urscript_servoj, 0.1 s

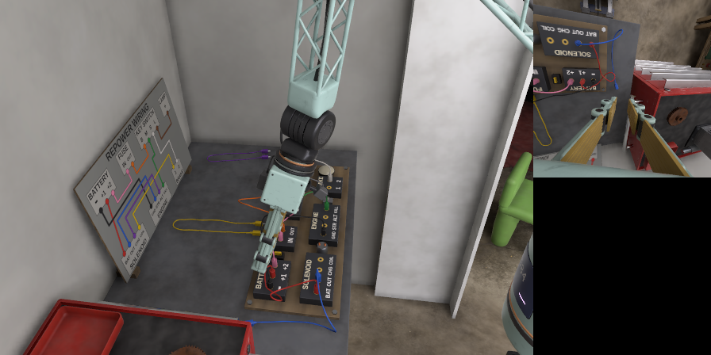R joints 7 44 128 -67 -19 -114, 711 21 223, 28 27 -92, 4 95 29, 29. Torso joints 332. Base. Camera 528 738 1027, 17 -77 -61, -98 -18 -6
servoj([0.1198, 0.7711, 2.2418, -1.1703, -0.3346, -1.9831])
rq_move(213)
set_torso([0.332])
set_base([0.000, 0.000, 0.0000])

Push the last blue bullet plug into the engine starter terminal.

servoj([0.0620, 0.8234, 2.1900, -1.1211, -0.2335, -2.2747])
set_base([0.000, 0.000, -0.0003])
